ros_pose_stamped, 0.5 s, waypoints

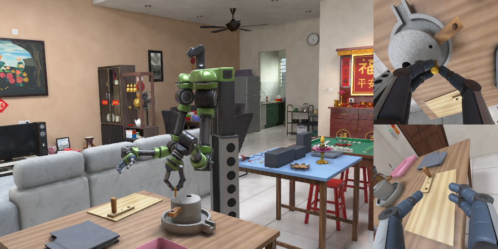R 563 5 988, 44 82 -37, 74 -57 -36, 50, tips 0 -34 146, 12 33 147, -12 33 147. L 379 565 1008, 1 -1 -100, 100 5 1, 6, tips 0 13 144, 12 -10 146, -12 -11 146. Base. Camera 776 2094 1502, -29 -95 -12, -96 29 -3
right_pose: {position: {x: 0.5625, y: 0.0055, z: 0.9878}, orientation: {x: -0.781, y: -0.275, z: -0.416, w: 0.375}}
right_gripper: {position: 0.0495}
right_thumb: {thumb_x: 0.0000, thumb_y: -0.0339, thumb_z: 0.1456}
right_index: {index_x: 0.0115, index_y: 0.0329, index_z: 0.1469}
right_middle: {middle_x: -0.0115, middle_y: 0.0325, middle_z: 0.1468}
left_pose: {position: {x: 0.3790, y: 0.5645, z: 1.0080}, orientation: {x: 0.689, y: 0.724, z: -0.001, w: 0.007}}
left_gripper: {position: 0.0064}
left_thumb: {thumb_x: 0.0000, thumb_y: 0.0129, thumb_z: 0.1443}
left_index: {index_x: 0.0115, index_y: -0.0102, index_z: 0.1460}
left_middle: {middle_x: -0.0115, middle_y: -0.0110, middle_z: 0.1463}
base: {forward: 0.0000, left: 0.0000, turn_left: 0.000}

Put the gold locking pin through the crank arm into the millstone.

right_pose: {position: {x: 0.5626, y: 0.0046, z: 0.9877}, orientation: {x: -0.781, y: -0.276, z: -0.415, w: 0.376}}
right_gripper: {position: 0.0497}
right_thumb: {thumb_x: 0.0000, thumb_y: -0.0337, thumb_z: 0.1456}
right_index: {index_x: 0.0115, index_y: 0.0326, index_z: 0.1466}
right_middle: {middle_x: -0.0115, middle_y: 0.0325, middle_z: 0.1467}
left_pose: {position: {x: 0.3659, y: 0.5816, z: 1.0045}, orientation: {x: 0.686, y: 0.727, z: -0.002, w: 0.003}}
left_gripper: {position: 0.0000}
left_thumb: {thumb_x: 0.0000, thumb_y: 0.0018, thumb_z: 0.1396}
left_index: {index_x: 0.0115, index_y: -0.0012, index_z: 0.1421}
left_middle: {middle_x: -0.0115, middle_y: -0.0017, middle_z: 0.1422}
base: {forward: -0.0001, left: -0.0003, turn_left: 0.000}
